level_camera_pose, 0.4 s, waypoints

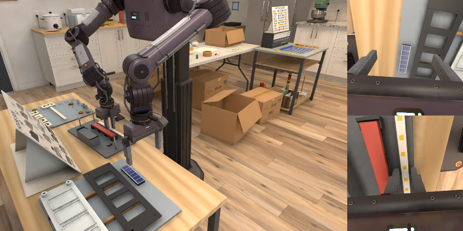R -324 591 1027, 0 100 0, 67 0 74, 22. L -102 462 636, 0 100 0, -71 0 -71, 110. Base. Camera 618, -1 46 89, 100 1 0
R419648507500600500567500574022 L475615409500600500429500429110 B500500500

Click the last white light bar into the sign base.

R419647507500600500567500574028 L475616409
